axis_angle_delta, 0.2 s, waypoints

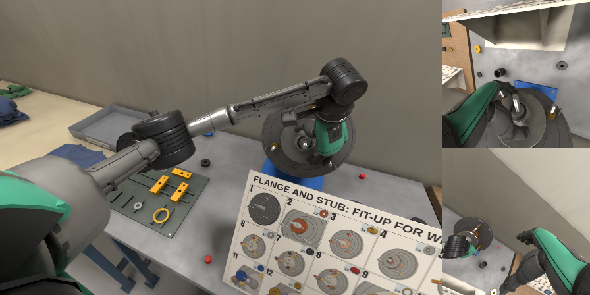R 475 -152 593, 0 0 -100, 100 0 0, 96, tips 15 -12 123, 21 106 124, 4 106 125, -13 107 122, -28 104 102. L 552 7 230, 65 38 -66, 32 64 69, 74, tips 16 -4 124, 24 -95 125, 6 -90 125, -10 -41 61, -22 -39 56. Base. Head 26 39. Camera 91 37 564, 68 33 -65, 43 -90 -1

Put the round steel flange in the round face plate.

right position: -0.2 0.0 0.1; rotation: -0.21 -0.97 0.11 0.1
left position: -0.1 0.0 0.1; rotation: -0.54 0.74 0.39 0.2; gripper: 7.1; thumb: -0.1 0.0 0.0; index: 0.0 0.4 0.0; middle: 0.1 0.0 0.0; ring: 0.0 0.0 0.1; little: 0.1 0.0 0.2
base: -0.1 0.0 0.0
